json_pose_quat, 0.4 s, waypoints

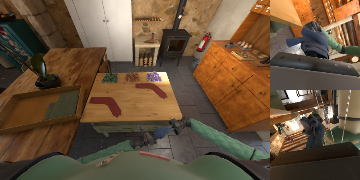R 345 -234 863, -35 93 -1, -93 -35 0, 6. L 330 -204 870, 35 -94 0, -56 -20 80, 8. Base. Head 0 50. Camera 132 -4 1609, 64 0 -77, 0 -100 0
{"right": {"position": [0.345, -0.234, 0.863], "rotation": [0.401, -0.585, 0.402, 0.579], "gripper": 0.006}, "left": {"position": [0.330, -0.204, 0.870], "rotation": [0.623, 0.699, -0.100, 0.336], "gripper": 0.008}, "base": [0.000, 0.000, 0.000], "head": [-0.002, 0.872]}

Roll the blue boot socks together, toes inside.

{"right": {"position": [0.349, -0.244, 0.863], "rotation": [0.400, -0.584, 0.403, 0.581], "gripper": 0.003}, "left": {"position": [0.329, -0.204, 0.870], "rotation": [0.638, 0.705, -0.063, 0.302], "gripper": 0.013}}
